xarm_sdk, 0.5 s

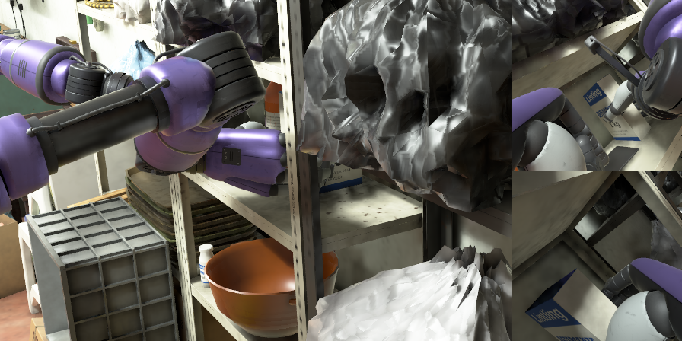R 884 12 107, 96 21 -17, 21 -98 0, 59, tips 26 38 218, 36 124 219, 7 123 219, -22 120 213, -48 126 191. L 737 192 87, 51 -34 -79, -66 44 -61, 0, tips 37 -77 141, 30 -82 218, 10 -76 130, -18 -70 116, -39 -68 104. Camera 57 -1507 614, 39 87 -31, 90 -43 -7
right.set_servo_cartesian([884.3, 12.4, 107.4, 178.6, -80.1, 13.5])
right.set_gripper_position(301)
right.move_thumb(26.1, 37.9, 217.8)
right.move_index(36.5, 124.1, 219.3)
right.move_middle(7.3, 123.0, 219.2)
right.move_ring(-21.6, 120.4, 213.0)
right.move_little(-48.2, 125.6, 191.2)
left.set_servo_cartesian([736.9, 192.4, 86.8, -142.1, 0.0, -123.9])
left.set_gripper_position(0)
left.move_thumb(36.6, -77.0, 140.6)
left.move_index(30.3, -82.5, 217.5)
left.move_middle(10.4, -76.4, 130.0)
left.move_ring(-17.7, -70.2, 115.8)
left.move_little(-38.8, -67.8, 104.3)

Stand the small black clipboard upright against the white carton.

right.set_servo_cartesian([881.8, 6.4, 113.2, 178.6, -80.0, 13.5])
right.set_gripper_position(207)
right.move_thumb(28.3, 72.6, 209.3)
right.move_index(35.7, 105.8, 215.3)
right.move_middle(7.0, 113.2, 216.0)
right.move_ring(-21.6, 116.5, 211.9)
right.move_little(-48.2, 123.8, 191.2)
left.set_servo_cartesian([746.4, 193.6, 84.6, -142.1, 0.0, -123.9])
left.move_thumb(36.5, -77.1, 140.6)
left.move_index(29.6, -83.4, 217.7)
left.move_middle(10.4, -76.4, 129.9)
left.move_ring(-17.8, -69.9, 116.1)
left.move_little(-39.3, -67.4, 104.1)
